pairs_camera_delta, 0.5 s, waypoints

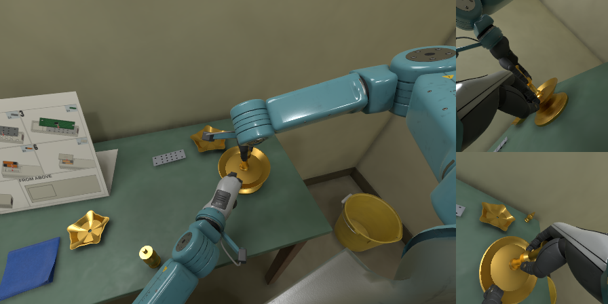R 49 -2 604, -1 66 75, 21 -73 65, 21, tips 14 25 124, 20 62 125, 3 60 125. L 23 97 594, 22 2 97, -25 97 4, 0, tips 14 -42 123, 21 -51 125, 4 -50 125. Base. Head -28 49. Camera 572, 0 -66 -75

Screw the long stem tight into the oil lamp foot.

R: position x=+0 y=+1 z=-1 rotation rx=+0.2 ry=+38.9 rz=+43.5 grip=-13 thumb thumb_x=+0 thumb_y=-1 thumb_z=+0 index index_x=-1 index_y=+0 index_z=+0 middle middle_x=+0 middle_y=+1 middle_z=+0 | L: position x=+0 y=+0 z=+1 rotation rx=+0.0 ry=+0.1 rz=+0.0 thumb thumb_x=+2 thumb_y=-2 thumb_z=-1 index index_x=+0 index_y=+4 index_z=-1 middle middle_x=-1 middle_y=+1 middle_z=-1 | base forward=+0 left=+0 turn_left=+0.0
